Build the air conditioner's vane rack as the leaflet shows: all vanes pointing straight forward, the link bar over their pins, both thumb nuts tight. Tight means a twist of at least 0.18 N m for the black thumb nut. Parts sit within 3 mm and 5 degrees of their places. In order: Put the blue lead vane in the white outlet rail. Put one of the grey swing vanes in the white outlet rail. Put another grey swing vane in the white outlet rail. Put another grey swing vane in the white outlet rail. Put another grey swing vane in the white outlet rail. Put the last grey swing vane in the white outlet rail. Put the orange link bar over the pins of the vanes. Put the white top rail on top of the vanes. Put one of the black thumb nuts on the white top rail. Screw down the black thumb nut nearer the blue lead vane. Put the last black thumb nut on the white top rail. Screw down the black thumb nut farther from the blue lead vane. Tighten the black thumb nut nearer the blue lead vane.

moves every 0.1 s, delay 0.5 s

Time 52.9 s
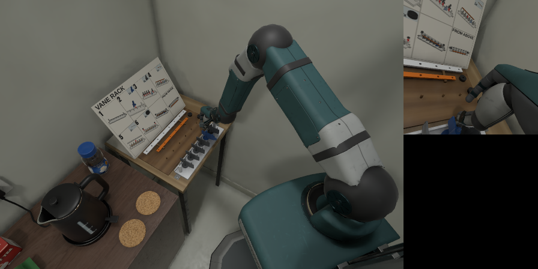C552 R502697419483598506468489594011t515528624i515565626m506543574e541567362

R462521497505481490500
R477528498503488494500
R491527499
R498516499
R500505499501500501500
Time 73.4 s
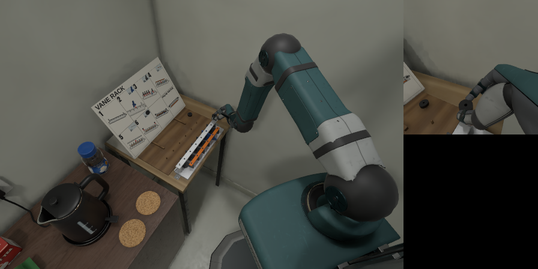C552 R520696431436571529541500591009t516530624i515565625m507544565e550575369

R499507500502499500500
R499508501
R500507500
R501504500
hold
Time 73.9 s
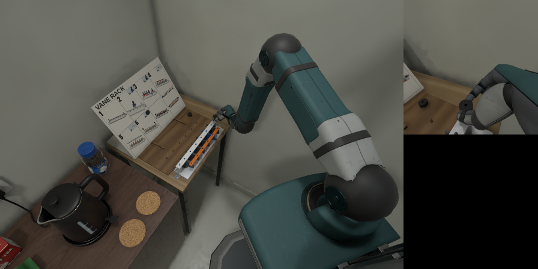C552 R521696430436571530542500591010t515530624i515565625m506544566e551575369

R500501500500500500500
hold
Rt500503499i501497499m500500501
Rt500501500i500499500
Rt500499500i500501500m500500499
Rt500497500i500503500m500500499
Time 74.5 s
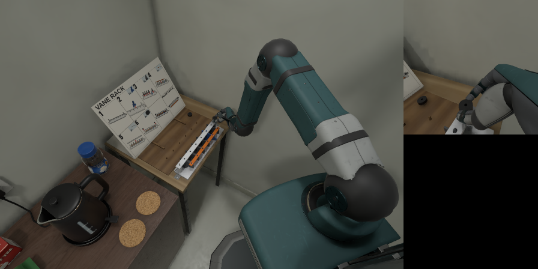C552 R520699430436570531541498591010t516530624i515565625m507544567e550579370

Rt500495500i500505500
Rt500483500i500516500m500500502
Rt500479500i500519500m500500506
hold
Rm499500505
R500500499t499492500
Rt499491500
Rt499495500m500500501
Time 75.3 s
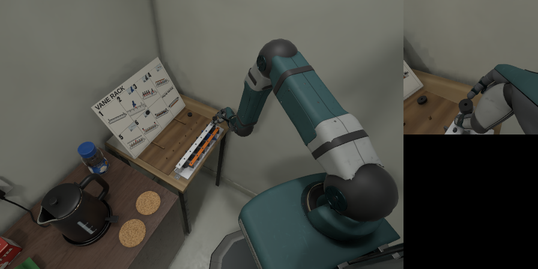C552 R520700430436570530541498591027t516518625i515577626m507543568e550579370

R500500500500499499500t500500499
R500499501500496494500t500502500
R500498501499493489500
R499498500499492488500
R499498499499491488500
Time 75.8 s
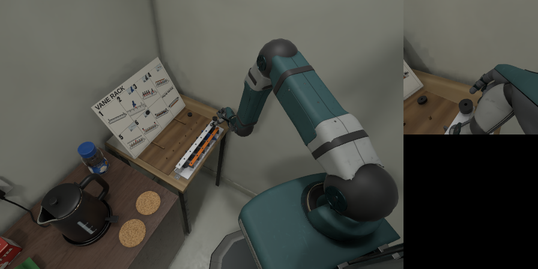C552 R520699430436570530541498591046t515505625i515587625m506543574e550579370

R499498499499490487500
R499499500499490487500
R499499499499490488500
R499498499499490488500
R499499499499489488500
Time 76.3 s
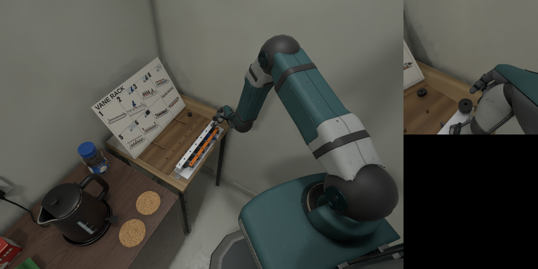C552 R520699430444580524531493595044t516506625i515587625m506543574e550576369

R498499499499489488500
R498499498499489488500
R499499498499489489500
R499499498498489489500
R499499498498488489500
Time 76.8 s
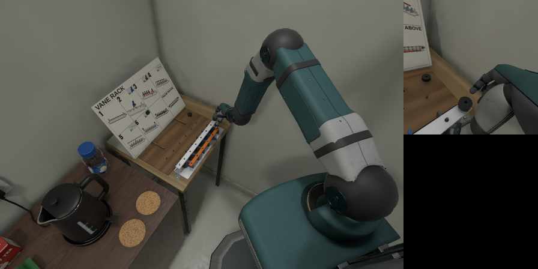C552 R521699429462591513510490599044t515506625i515587625m506543574e550572368

R499499498499488489500
R499499498499488489500
R499499498498488489500
R501500497498489490500
R508500495
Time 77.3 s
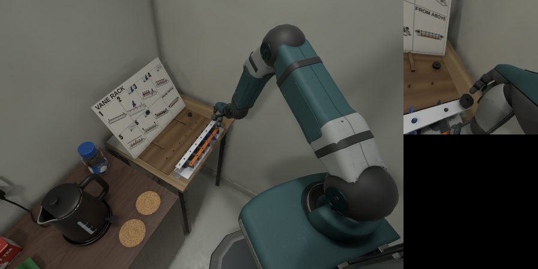C552 R521699428481598505487493599044t515506625i515587625m506543574e550569366

R515500493500500498500
R515500488
R510500483
R500501481500499500500i500496500
R491501483500498500500i501494501
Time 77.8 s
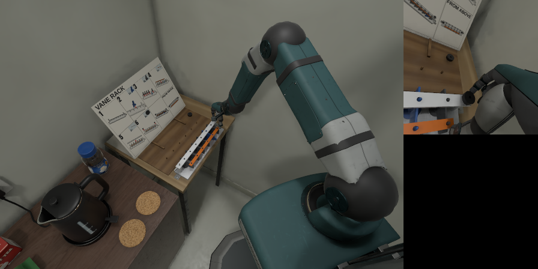C552 R522699426500600500465500594044t515506625i515587625m506543574e549567365

R483500490500496500500i503494501
R477500499499496500500
R479501509499497500500i503501500
R487501516500499500500i502505500
R498500519500501500500i501507500
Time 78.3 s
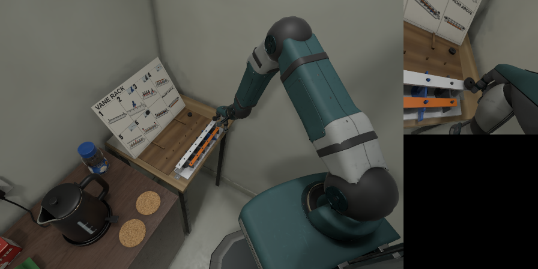C552 R527699419500600500466500594045t515506625i512590625m506543574e551564365

R508500518500503500500i500508500
R516499510500504500500i499508500
R520499501500504500500i497504499
R517500491i498500500
R511500484i498496500
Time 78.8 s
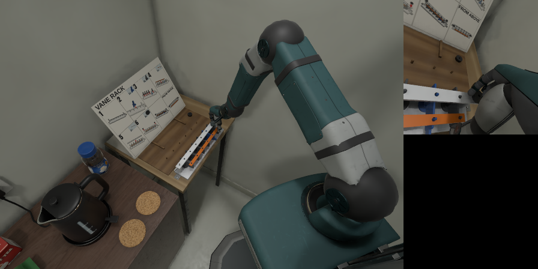C552 R519699422500600500462500592041t515506625i517581626m506543574e547565364

R500500482500499500500i499494500
R491500483500497500500i500492501
R483500490500496500500i502492501
R476501499500496500500i503495501
R478501509500497500500i503500500
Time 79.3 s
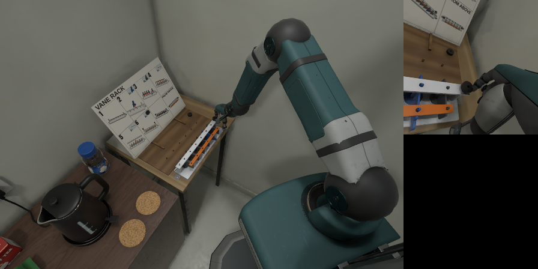C552 R526699423500600500466500594048t515506625i515595625m506543574e551565365

R486500516i503504500
R498500519500501500500i501507500
R508500518500503500500i500509500
R516500511500504500500i499508500
R520500502500504500500i499504500
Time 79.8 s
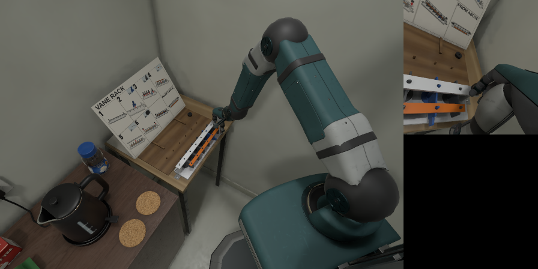C552 R521699418500600500462500593041t515506625i514580625m506543574e548564364

R517499491i498501500
R511499484i498497500
R501500482500499500500i498493500
R492500483500497500500i499490501
R483500489500496500500i502490501
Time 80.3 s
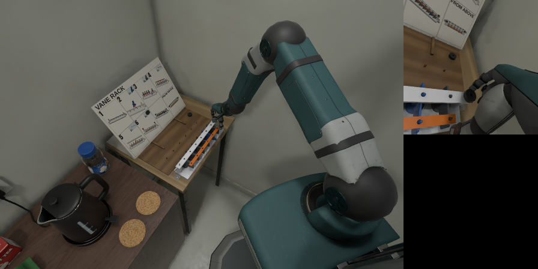C552 R523699425500600500465501594046t515507625i518591625m506543574e549566365

R476500498500496500500i503493501
R477501509500497500500i503499500
R486500517i502504500
R499499519500501500500i501507500
R507500517500502500500i500509500
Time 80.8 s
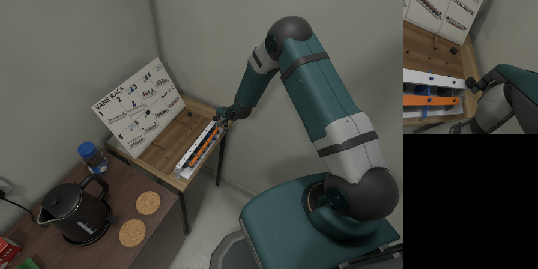C552 R526699418500600500465500594044t515506625i512588625m506543574e550564364

R508500512501502500500i499508500
Ri498505500
Ri498502500
Ri498499500
R501500500i499498500
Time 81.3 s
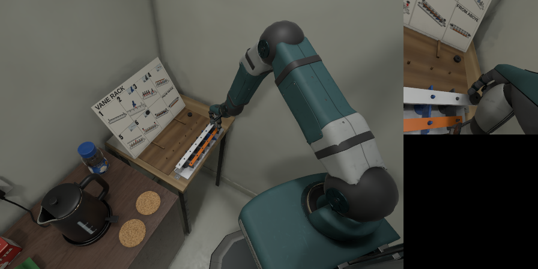C552 R519699423500600499463501593042t515506625i518583626m506543574e547566364

R508500499500502500500i500498500
R515500496500503500500
R514500489i500498500
R509499483
R500500481500499500500i500494501
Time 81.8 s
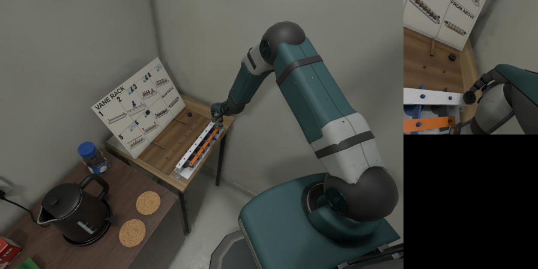C552 R521699425500600500464500593045t515506625i515589625m506543574e549567365

R491500482500497500500i501492501
R483500490500496500500i503492501
R477500499500495499500i504496500
R481500509
R489500516i501504500
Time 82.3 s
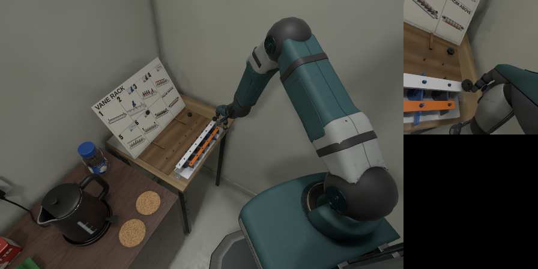C552 R527699421500600500467500594047t515506625i513592625m506543574e551564365

R500500517500502500500i500505500
R508500516500503500500i499507500
R515500510500504500500i498507500
R520500501500504500500
R518500491i497500500
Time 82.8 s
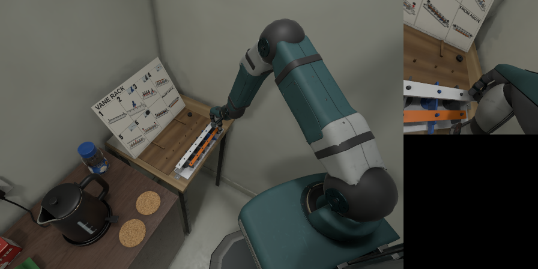C552 R519699420500600500461500592041t515506625i516581625m506543574e547565364

R512500484i497497500
R502500481500499500500i499494500
R493500482500498500500i501491500
R484500489499496500500i503490501
R476500496500495500500i504491501
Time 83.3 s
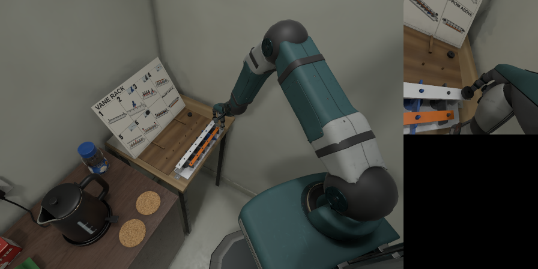C552 R525699424500600500466500594047t515507625i516593625m506543574e550566365

R472500503500495499500i504492501
R470501509i505495501
R475502511500496499500
R480503510500497499500i504509501
R481503506i503517501
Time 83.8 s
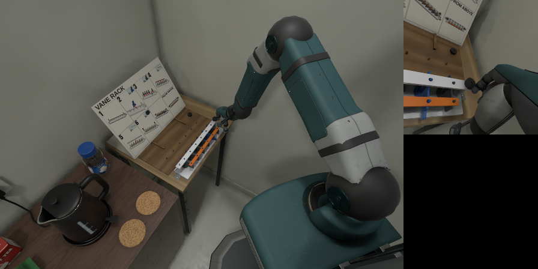C552 R527699419499600500466500594045t515506625i512589625m506543574e550564364

R482502503i503525502
R483502502501497500500i504530501
Ri504534500
Ri505538499
Ri506541498
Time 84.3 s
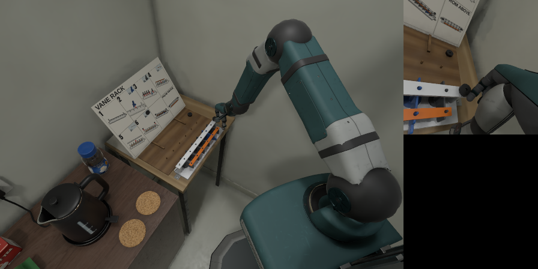C552 R525698425500600500466500594033t515506625i515566624m506543574e550566365

R482502504500498500500i507544497
Ri508546495
R481503504i510546493
R492503499t500504500i501506498
R506498493500500500500t500506500i494476505
